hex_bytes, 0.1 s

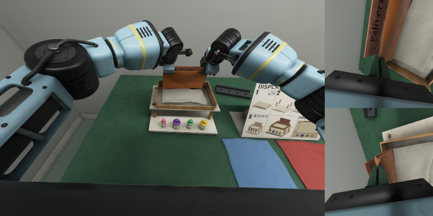R 223 300 537, 2 82 57, -3 57 -82, 4. L 31 299 543, 1 82 58, -3 58 -82, 4. Base. Camera 1373, 0 74 67, 100 0 0

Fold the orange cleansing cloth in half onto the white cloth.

80484481D800800800FFF80A840821800800800FD7800800800
